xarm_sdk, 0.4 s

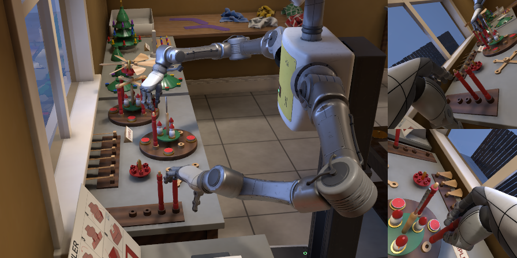R 601 -381 175, 0 2 -100, 70 71 1, 10, tips 16 35 134, 26 61 136, 7 62 135, -11 46 60. L 473 260 174, 27 -32 -91, -58 70 -42, 104, tips 9 10 133, 25 -112 135, 6 -113 135, -11 -113 131. Base. Camera 468 1440 1015, -2 -89 -47, -100 3 -2
right.set_servo_cartesian([601.5, -380.8, 174.7, 179.2, -0.5, 135.4])
right.set_gripper_position(83)
right.move_thumb(16.0, 35.0, 134.4)
right.move_index(26.0, 60.5, 135.7)
right.move_middle(7.1, 62.0, 134.9)
right.move_ring(-10.7, 46.3, 60.1)
left.set_servo_cartesian([472.9, 260.5, 173.8, -155.1, 0.1, -140.0])
left.set_gripper_position(850)
left.move_thumb(8.8, 9.9, 133.1)
left.move_index(24.9, -112.4, 134.9)
left.move_middle(6.5, -112.6, 135.3)
left.move_ring(-11.3, -113.2, 131.3)
base.move(0.0, 0.0, 0.0)

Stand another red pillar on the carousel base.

right.set_servo_cartesian([598.9, -388.1, 161.5, 179.5, -0.4, 135.3])
right.set_gripper_position(0)
right.move_thumb(15.0, 47.2, 131.2)
right.move_index(24.0, 53.3, 133.1)
right.move_middle(6.5, 56.9, 133.4)
right.move_ring(-10.6, 46.1, 60.3)
left.set_servo_cartesian([473.1, 260.9, 173.6, -155.1, 0.1, -140.0])
